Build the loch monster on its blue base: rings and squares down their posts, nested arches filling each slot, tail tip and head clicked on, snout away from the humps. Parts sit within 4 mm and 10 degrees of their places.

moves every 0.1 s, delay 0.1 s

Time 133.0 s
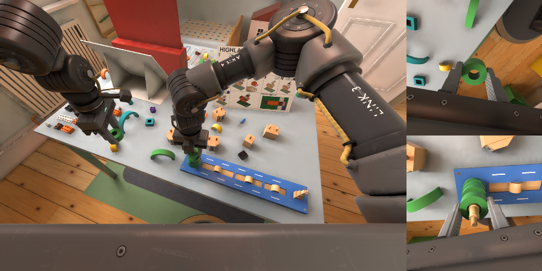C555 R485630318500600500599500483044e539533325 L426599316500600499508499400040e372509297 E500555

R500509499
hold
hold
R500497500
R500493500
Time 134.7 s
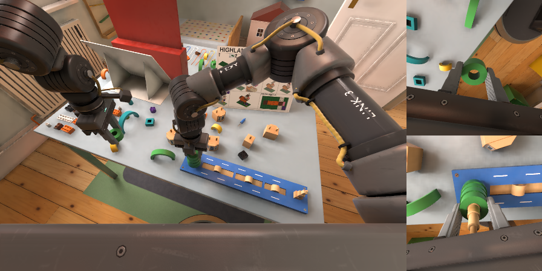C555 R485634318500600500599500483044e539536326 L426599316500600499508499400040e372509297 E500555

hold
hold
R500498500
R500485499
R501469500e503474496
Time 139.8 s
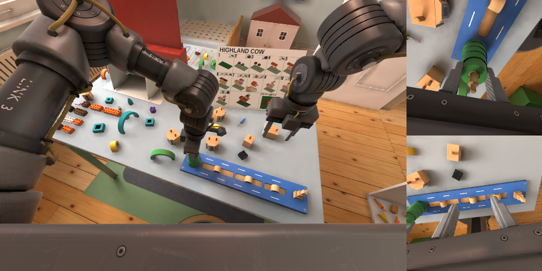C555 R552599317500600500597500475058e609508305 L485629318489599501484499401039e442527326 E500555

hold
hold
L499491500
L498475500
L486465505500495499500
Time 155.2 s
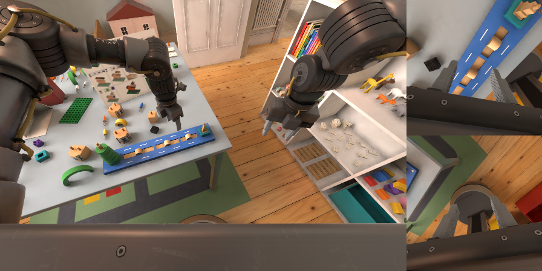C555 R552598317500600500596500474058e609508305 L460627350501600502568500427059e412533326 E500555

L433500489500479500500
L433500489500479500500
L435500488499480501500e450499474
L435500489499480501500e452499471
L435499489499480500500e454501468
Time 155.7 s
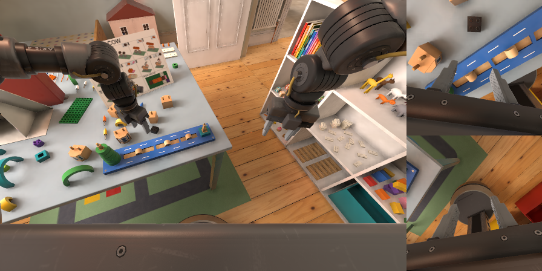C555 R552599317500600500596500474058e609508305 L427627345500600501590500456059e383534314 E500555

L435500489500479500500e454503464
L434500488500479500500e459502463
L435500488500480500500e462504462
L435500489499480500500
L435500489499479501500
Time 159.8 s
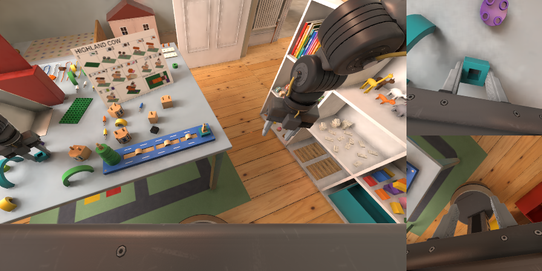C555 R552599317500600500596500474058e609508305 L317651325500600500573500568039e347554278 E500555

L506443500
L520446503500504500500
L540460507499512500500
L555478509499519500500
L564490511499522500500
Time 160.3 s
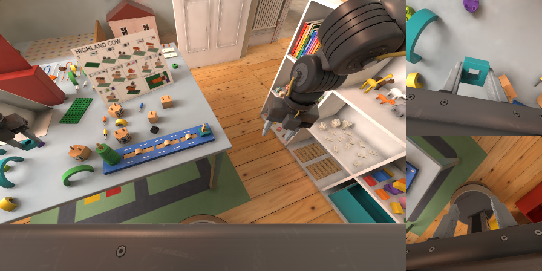C555 R552599317500600500596500474058e609508305 L327628327499600500580500560039e343543271 E500555

L567497512500521499500
L568499512500521499500e508494516
L567499511500521499500e511492521
L567499511500521499500e515487526
L568499511500521499500e519487531
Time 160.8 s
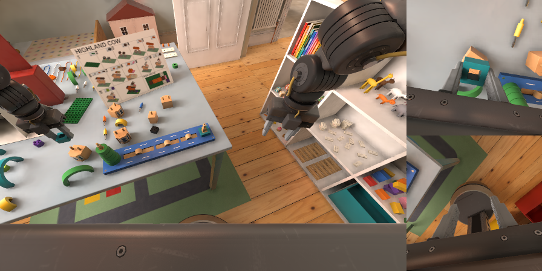C555 R552599317500600500596500474058e609508305 L360626333499600501596501527039e346539276 E500555

L567499511499520499500e522489534
L567499511499520499500e525494536
L566499511500521499500e529495537
L567499511500521499500e533494538
L567499511500521500500e538493539
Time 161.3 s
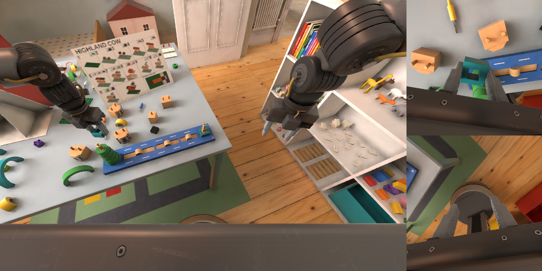C555 R552599317500600500596500474058e609508305 L391625338500600500600500494039e357535293 E500555

L566499511500520500500
L566498511500520499500
L566498511500521499500
L565498511500521500500
L565499511500520500500e554496529
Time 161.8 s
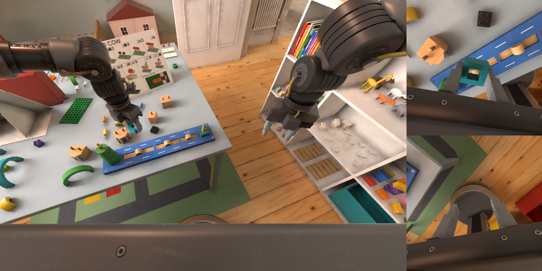C555 R552599317500600500596500474058e609508305 L425625344500600500591500459039e378532312 E500555

L566499512500520500500e558495526
L566498511500521500500
L566498511500521499500
L565498511500520499500
L566499512501520499500
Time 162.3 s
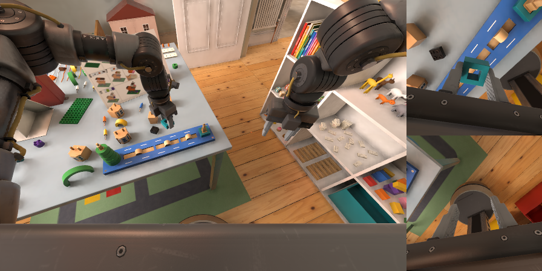C555 R552599317500600500596500474058e608508305 L461624350500600499568500426039e408531324 E500555

L565499511501521500500
L565500511501522500500
L556504510501518500500
L541513507500512500500
L523514504500506499500
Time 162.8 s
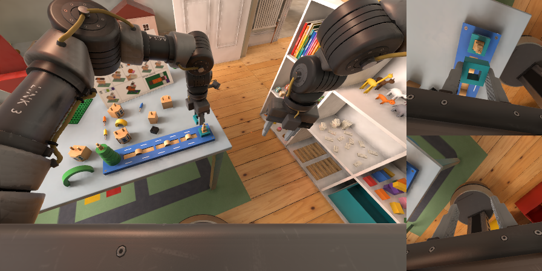C555 R552599317500600500596500474058e608508305 L490624355500600500540500409039e441532327 E500555

L509509502
hold
hold
hold
L500515499500501501500
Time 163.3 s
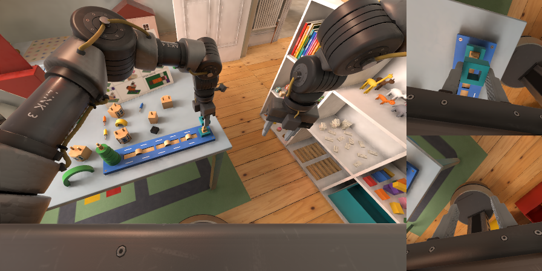C555 R552599317500600500596500474058e609508305 L496628357501600500535500406039e448536326 E500555

L499530500
L499533499
L499525501
L500519500
L500516499501500500500
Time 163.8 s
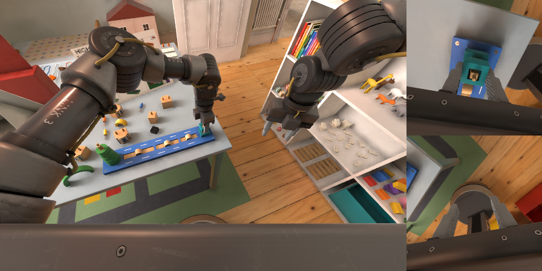C555 R552599317500600500596500474058e609508305 L496641356500600499535500406039e449543326 E500555

L499509500
L499504500
hold
hold
L500500500500500500513
hold
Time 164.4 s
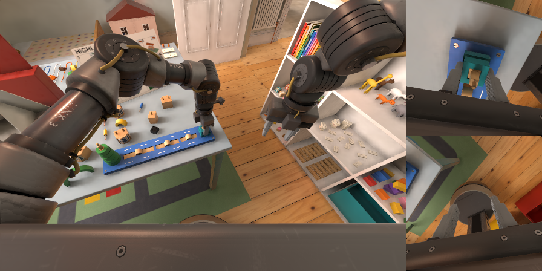C555 R552599317500600500596500474058e609508305 L496644356500600500535500406039e450547327 E500555

hold
hold
R493500500500499500500 L500492499
R480500500500496500500 L500477499
R465499499500494500500 L496462496500501500500
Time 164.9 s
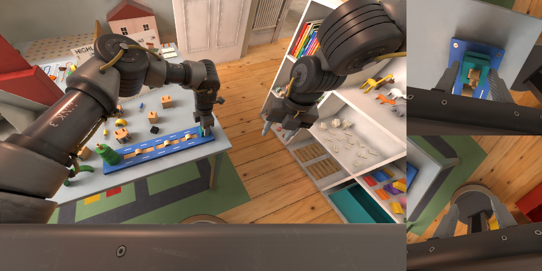C555 R551599317500600500597500474058e608508306 L496643356500600500535500406052e449546327 E500555

R453499499500492500500 L488454489500502500500e478462500
R452499499500492500500 L480453478500505500500e468459499
R461500499500494500500 L472460469500508500500e460464498
R475500499500496500500 L468467463499510500500e456469496
R489500500 L467471460499510500500
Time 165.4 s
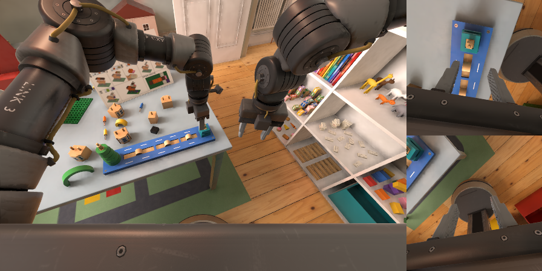C555 R532599317500600500599500486058e589506314 L489622349500600501528501404052e437529326 E500555

L466472459499510500500
L465471459499510501500
L465471460499510501500
L465472460499510500500
L469476464498509500500
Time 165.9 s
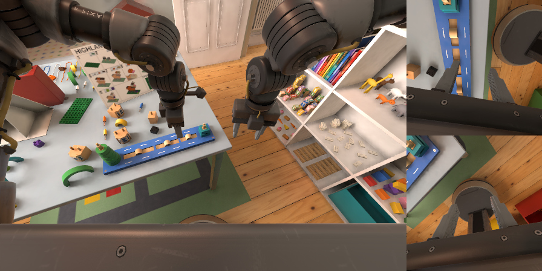C555 R529599317500600500599500487058e586506315 L472607328500600501511501401052e415515321 E500555

L475481471498507501500
L484487481499504501500
L493494491
L498499498499501500500
R500500500
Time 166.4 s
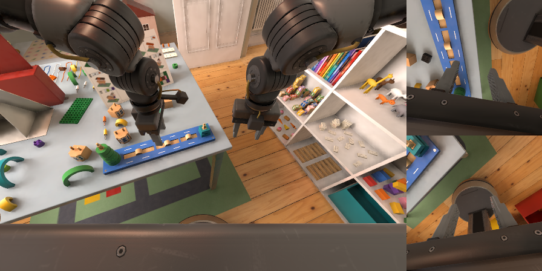C555 R529599317500600500599500487058e586506315 L461599316500600501501501400052e404508316 E500555

hold
L500500499
hold
hold
hold
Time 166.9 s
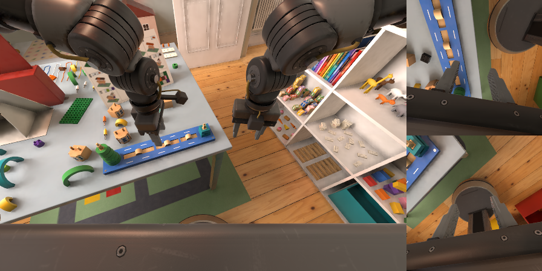C555 R529599317500600500599500487058e586506315 L461599316500600500500500400052e403508316 E500555

hold
B501500502
R500499499 B502500507
B504500516
R499500500 B506500526
B509500535
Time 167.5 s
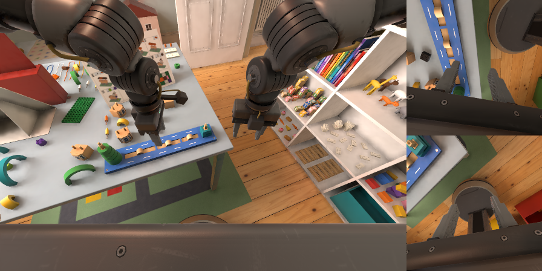C555 R529598316500600500599500487058e585506315 L461599316500600500500500400052e403508316 E500555

R498500501 B511500542
R499500501500499500500 L499500500 B513501550
L499500500 B514501557
R499500500 B516501563
B518501567
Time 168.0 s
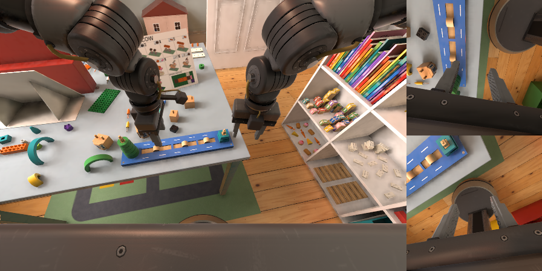C555 R528599317500600500599500488058e583506318 L461599316500600500500500400052e401508314 E500555

L499500500 B520501573
B520501577
R499500500 B520502580
B521502583
L499500499500499500500 B522502582
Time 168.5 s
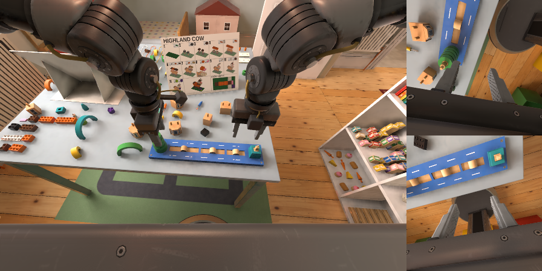C555 R528599317500600500599500488058e585506315 L461599316500600500500500400052e403508315 E500555

B522502583
L500500500 B521502582
B521502580
B521502579
B520502576
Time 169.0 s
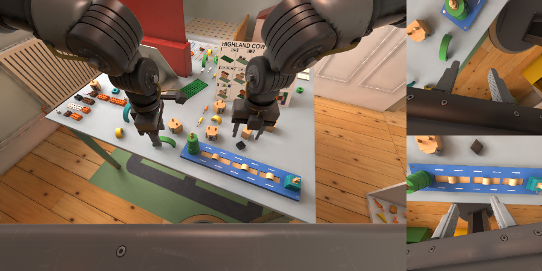C555 R528599316500600500599500488058e582506319 L461599316500600500501500400052e400508314 E500555

B518502571
B517501564
B515501559
B514501554
B512501547
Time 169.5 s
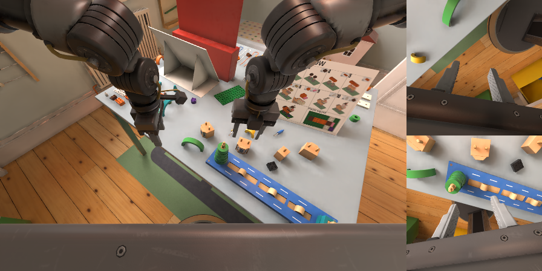C555 R528599317500600500599500488058e585506315 L461599316500600500501500400052e403508315 E500555

L500500500 B510501538
R501500499 L501500500 B508501531
B506501523
B503501514
R502499499 L501499500500501500500 B501501506
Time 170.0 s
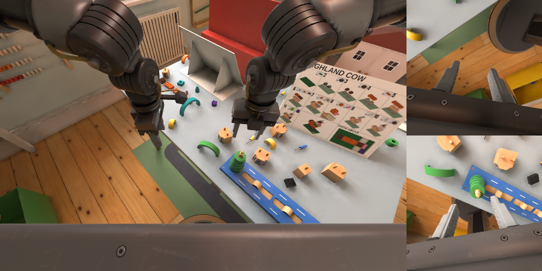C555 R528599316500600500599500488058e585506316 L461599316500600500501500400052e403508315 E500555

R502499499 B498501504
B494501508
L501500499 B490501514
B487500520
R498499499 B484500525
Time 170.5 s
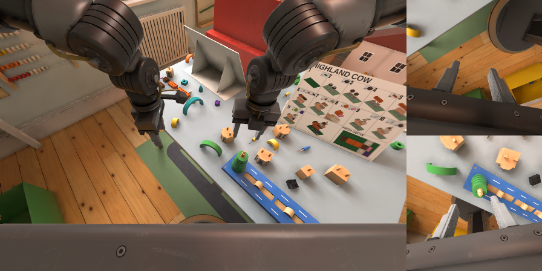C555 R529599316500600500599500488058e585506314 L461599316500600499500499400052e403508314 E500555

L498500499 B480500530
B476500535
R500500499 B473499542
B470499548
B466498551
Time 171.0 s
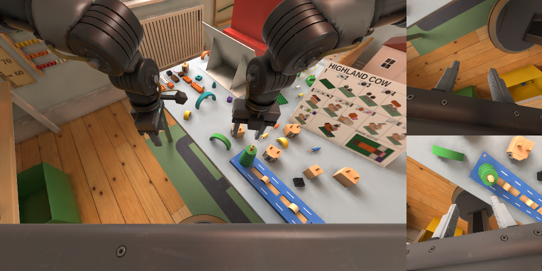C555 R528599316500600500599500488058e585506315 L461599316500600500500500400052e403509315 E500555

B463498555
B460498559
B457497563
L500499499 B454497567
R499499499 B452496569
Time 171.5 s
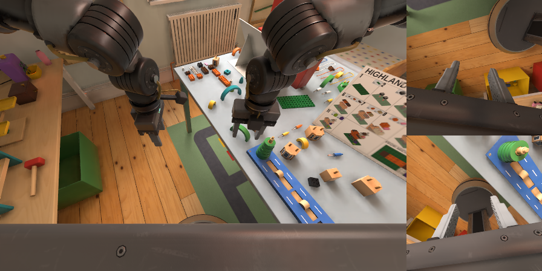C555 R528599316500600500599500488058e585506315 L461599316500600499500499400052e403509315 E500555

B449496572
B447495575
B445495575
B443495577
B442495577
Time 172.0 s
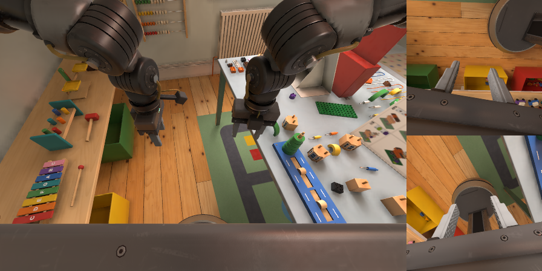C555 R528599317500600500599500488058e586506315 L461599316500600500500500400052e403509315 E500555

B440495580
B438494583
R500499498 L500499498 B438494582
B436494584
B436494583
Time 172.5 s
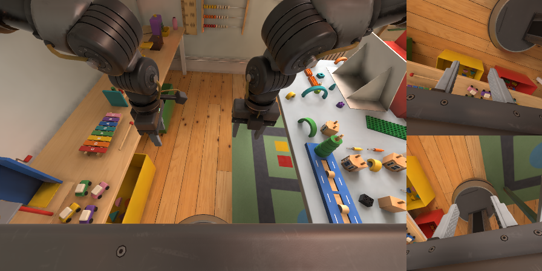C555 R528599317500600500599500488058e586506315 L461599316500600500500500400052e403509315 E500555

B436494585
B435494586
B435494587
B436494586
B435494586
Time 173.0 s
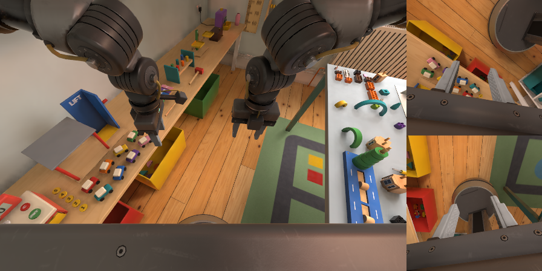C555 R528599317500600500599500488058e586506315 L461599316500600500500500400052e403509316 E500555

B436494584
B438494582
B439494581
B440495579
B440495577
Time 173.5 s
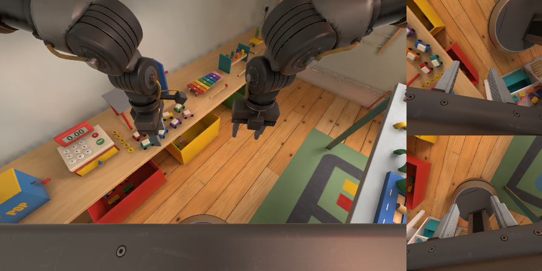C555 R528599317500600500599500488058e586506315 L461599316500600500500500400052e403509316 E500555

B442495575
B444495574
B447496568
B448496566
B451497562
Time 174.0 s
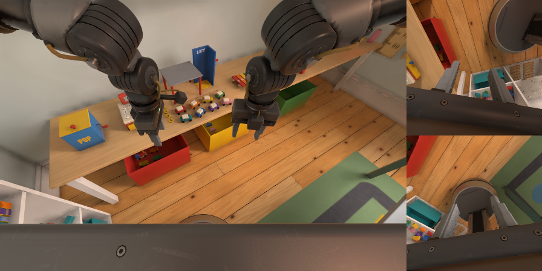C555 R528598317500600500599500488058e583506315 L461599316500600500500500400052e401509310 E500555

B453497560
B455497556
B458497553
B461498547
B464498543
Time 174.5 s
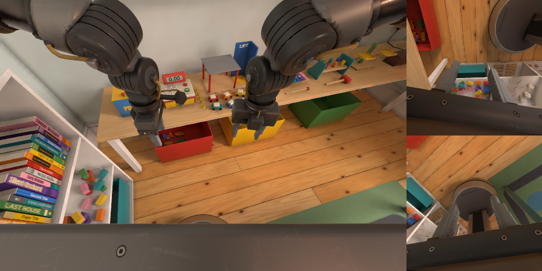C555 R528598317500600500599500488058e586506316 L461599316500600500500500400052e403509316 E500555

L502500501 B467499540
R501500500 B470499536
R501500500 B474499531
B478499527
B481500522
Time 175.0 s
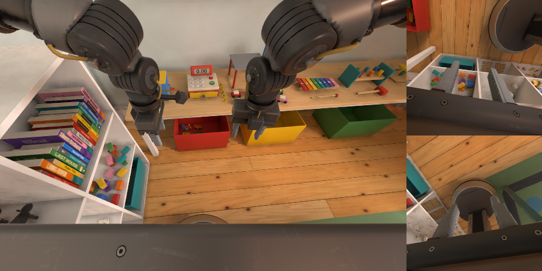C555 R528598317500600500599500488058e586506316 L461599316500600500500500400052e403509316 E500555

B484500518
B487500515
R501500500 L501500500 B491500512
B495500508
hold
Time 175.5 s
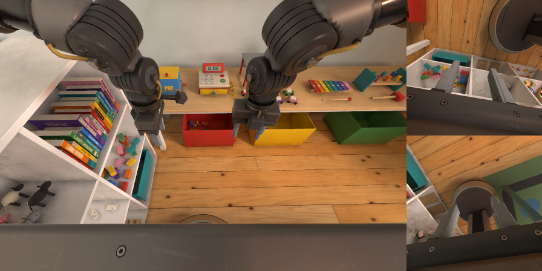C555 R529598317500600500599500488058e586506315 L461599316500600500500500400052e403509316 E500555

hold
hold
hold
hold
hold
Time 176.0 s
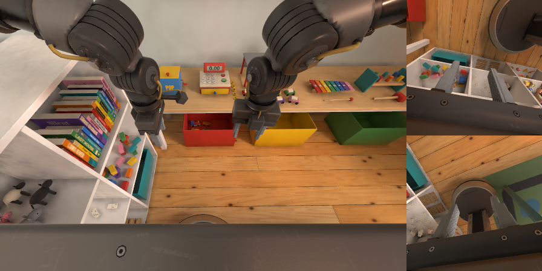C555 R529599316500600500599500488058e586506315 L461599316500600500500500400052e403509316 E500555

hold
hold
B498500500
B495500500
B490500499
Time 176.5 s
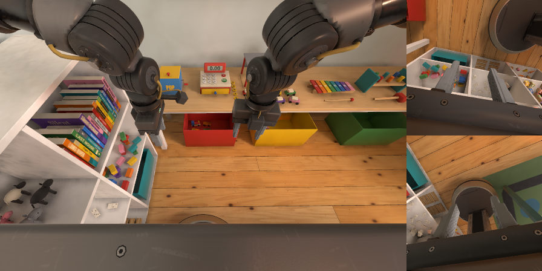C555 R529599316500600500599500488058e586506315 L461599316500600500500500400052e403509315 E500555

B485500499
B480500498
B476500497
B471500497
B467500497
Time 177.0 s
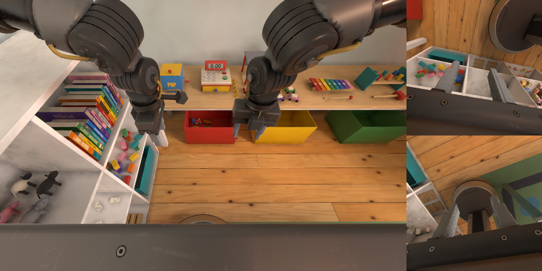C555 R529599316500600500599500488058e586506313 L461599316500600500500500400052e403509314 E500555

B463500497
B458501497
B454501498
B450501500
B446500501
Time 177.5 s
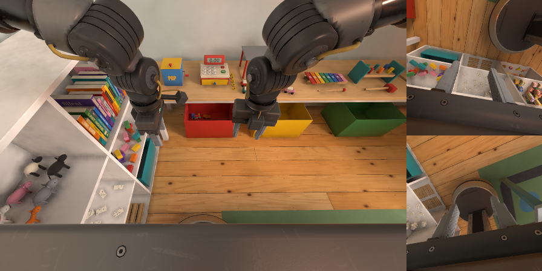C555 R529599316500600500599500488058e586506312 L461599316500600499500499400052e404509313 E500555

B443500501
B441500500
B437501500
B434500501
B431500502
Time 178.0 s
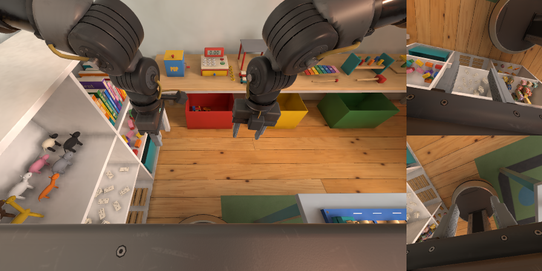C555 R529599316500600500599500488058e586506311 L461599316500600500500500400052e404509312 E500555

B430500502
B429500500
B427500501
B425500501
B425500501
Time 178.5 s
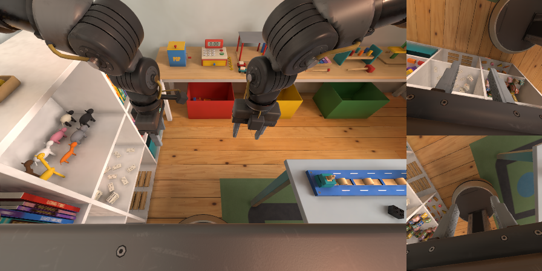C555 R529599316500600500599500488058e586506315 L461599316500600500500500400052e403509315 E500555

B423500501
B423500501
B423500501
B423500501
B424500501
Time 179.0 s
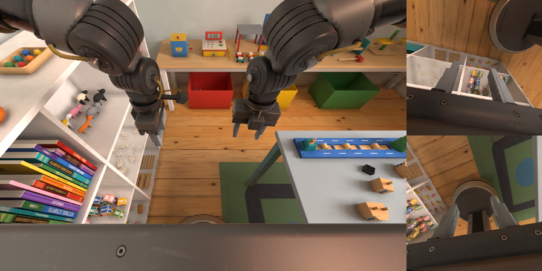C555 R529599316500600500599500488058e586506315 L461599316500600500500500400052e403509316 E500555

B424500501
B425500501
B429500501
B430500501
B431500501
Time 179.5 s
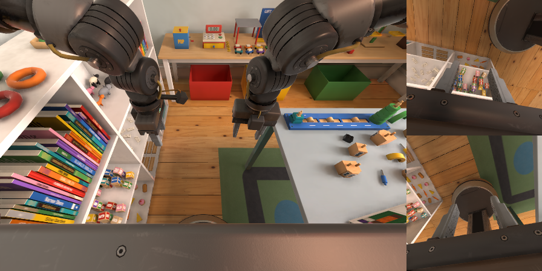C555 R529598317500600500599500488058e586506316 L461599316500600500500500400052e403509316 E500555

B434500501
B436500501
B439500501
B443500501
B445500501
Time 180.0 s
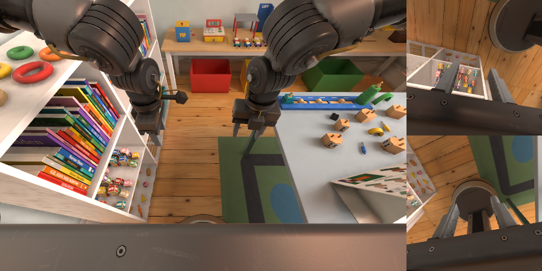C555 R529598317500600500599500488058e586506316 L461599316500600500500500400052e403509316 E500555

B449500500
B453500500
B458500501
B461500501
B465500500
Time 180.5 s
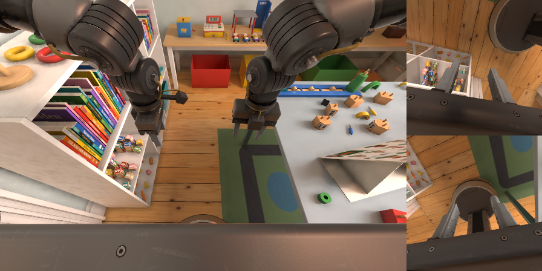C555 R529598317500600500599500488058e586506314 L461599316500600500500500400052e403509314 E500555

B470500500
B474500500
B480500500
B484500500
B489500501
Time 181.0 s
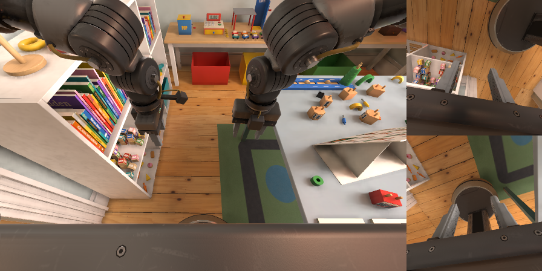C555 R529598317500600500599500488058e586506315 L461599316500600500500500400052e403509315 E500555

B493500501
B497500502
B496500506
B491500514
B484500523
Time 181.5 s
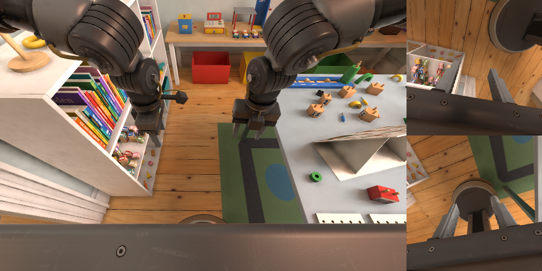C555 R529599316500600500599500488058e586506315 L461599316500600500500500400052e403509316 E500555

B478500531
B472499539
R499499499 L499499498 B468499546
R499500500 B463498552
B458498558
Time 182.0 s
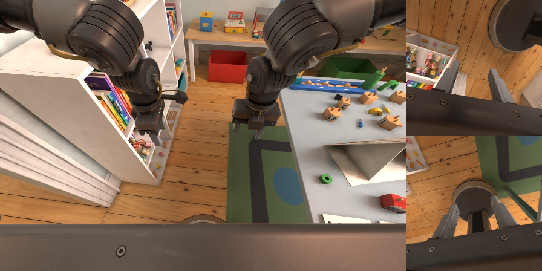C555 R529599317500600500599500488058e586506315 L461599316500600500500500400052e403509316 E500555

B454497564
L499499497 B451497568
R500499499 B447497574
B444496576
B442496580
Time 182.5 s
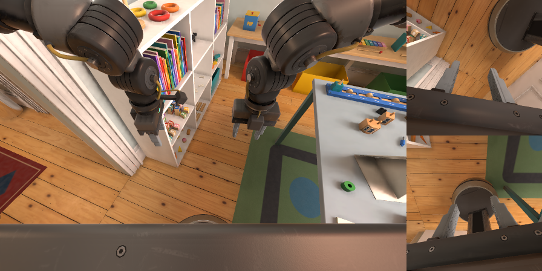C555 R528599317500600500599500488058e583506314 L461599316500600500500500400052e401509310 E500555

R500500499 B441496582
B440495584
R500500499 B440495585
B439495583
B440495581
